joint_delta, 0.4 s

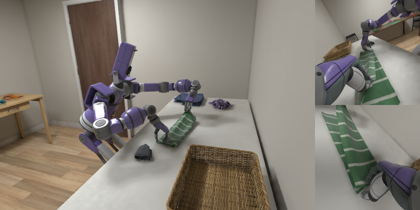R joints 94 56 -59 116 65 -79 29, 503 -185 808, -19 -9 -98, 89 41 -21, 29, tips 15 25 125, 21 69 125, 4 69 125, -13 70 122. L joints 118 36 -70 49 120 -98 -68, 585 209 889, -23 -10 -97, -2 99 -10, 0, tips 15 -37 124, 21 -50 125, 3 -53 126, -13 -47 122. Torso joints 290. Base. Camera 893 -1225 1393, -34 89 -30, 94 34 -5

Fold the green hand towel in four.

R500500500500499500500499t500500500i500500500m500500500r500500500 L432619526728491622519500t505460478i497525486m502513493r500500500 B500500500
